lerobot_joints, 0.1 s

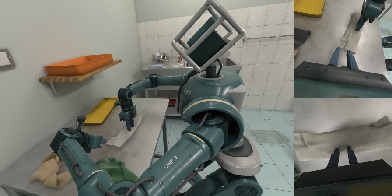R joints 86 13 -83 92 86 -95 86, 434 14 849, 0 1 -100, -12 -99 -1, 26. L joints 80 57 -75 87 127 -73 -66, 502 199 904, 0 -74 -67, -100 1 0, 24. Torso joints 271. Base. Camera 121 606 1330, 28 -86 -42, -96 -26 -10
{"right_j1.pos": 86.1, "right_j2.pos": 12.7, "right_j3.pos": -83.4, "right_j4.pos": 91.9, "right_j5.pos": 86.4, "right_j6.pos": -95.2, "right_j7.pos": 85.6, "right_grip.pos": 24, "left_j1.pos": 79.5, "left_j2.pos": 57.4, "left_j3.pos": -75.5, "left_j4.pos": 87.1, "left_j5.pos": 127.1, "left_j6.pos": -73.1, "left_j7.pos": -66.5, "left_grip.pos": 22, "t1.pos": 270.7, "forward.pos": 0.0, "left.pos": 0.0, "turn_left.pos": 0.0}

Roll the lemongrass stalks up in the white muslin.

{"right_j1.pos": 85.9, "right_j2.pos": 12.6, "right_j3.pos": -83.5, "right_j4.pos": 91.8, "right_j5.pos": 86.3, "right_j6.pos": -95.0, "right_j7.pos": 85.6, "right_grip.pos": 24, "left_j1.pos": 79.5, "left_j2.pos": 57.4, "left_j3.pos": -75.5, "left_j4.pos": 87.0, "left_j5.pos": 127.1, "left_j6.pos": -73.1, "left_j7.pos": -66.5, "left_grip.pos": 22, "t1.pos": 270.6, "forward.pos": 0.1, "left.pos": 0.1, "turn_left.pos": 0.0}
